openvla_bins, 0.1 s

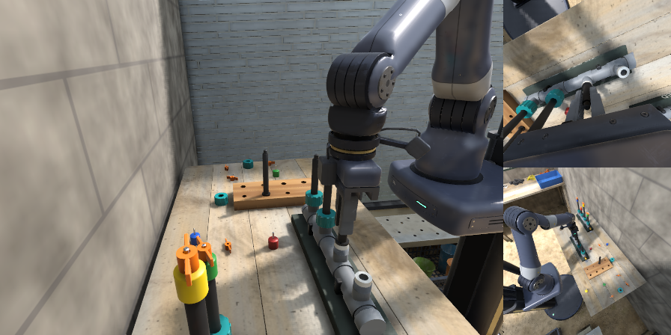R 151 91 459, 4 92 39, -2 39 -92, 14. Base. Camera 401, -4 -92 -39

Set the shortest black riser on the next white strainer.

128 128 128 128 128 128 70 128 128 128
